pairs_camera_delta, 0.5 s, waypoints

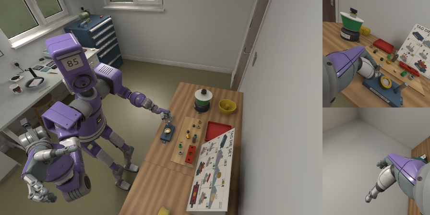R -250 153 406, 96 -6 -26, -16 67 -73, 96, tips 15 -12 123, 21 106 124, 4 106 125, -13 107 122. L 57 116 1201, 34 93 -13, -93 31 -21, 0, tips 15 -37 124, 16 -59 126, 7 -44 64, -10 -42 57. Base. Camera 1009, -7 -69 -72

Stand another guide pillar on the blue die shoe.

R: position x=+0 y=+0 z=+0 | L: position x=+0 y=+5 z=+5 thumb thumb_x=+1 thumb_y=-8 thumb_z=-3 index index_x=+1 index_y=+8 index_z=-2 middle middle_x=+0 middle_y=+0 middle_z=+0 ring ring_x=+0 ring_y=+0 ring_z=+0 | base forward=+0 left=+0 turn_left=+0.0
